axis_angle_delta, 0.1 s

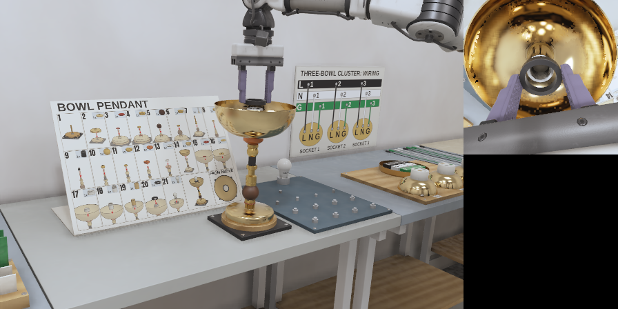R 604 525 303, -1 0 -100, 33 95 0, 51. Base. Camera -248 1183 425, 80 -56 -23, -57 -82 4

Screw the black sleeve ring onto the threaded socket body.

position: -0.1 0.0 -0.4; gripper: 4.1
base: 0.0 0.0 0.0
